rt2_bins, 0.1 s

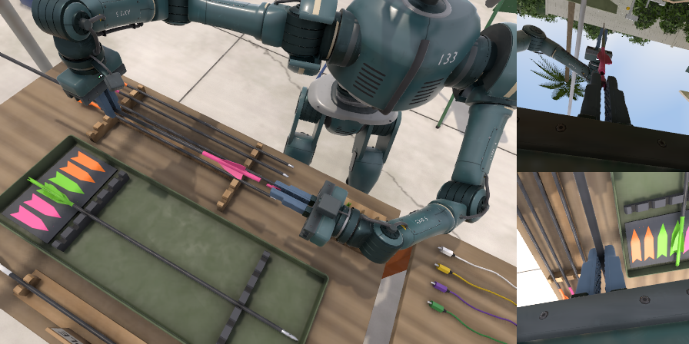R 292 -606 1019, 0 1 -100, 96 -29 0, 7. L 411 -221 1025, -30 -95 0, 95 -30 -1, 7. Base. Camera 664 -260 1517, -50 -1 -87, -17 98 9

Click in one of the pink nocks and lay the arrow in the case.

0 128 128 128 128 128 128 255 128 126 128 125 121 128 255 128 128 128
